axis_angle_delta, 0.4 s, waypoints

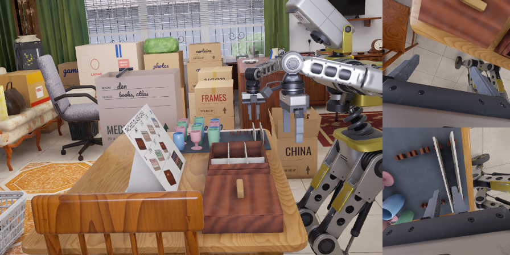R 309 -331 880, 0 0 -100, -98 18 0, 24. L 377 460 1012, 0 0 -100, -3 -100 0, 110. Base. Camera 763 1634 1354, -7 -97 -25, -99 9 -6

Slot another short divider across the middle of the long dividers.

right position: 0.0 -0.2 -7.0; rotation: -0.55 0.09 0.83 0.1
left position: 0.0 0.0 0.0
base: 0.0 0.0 0.0
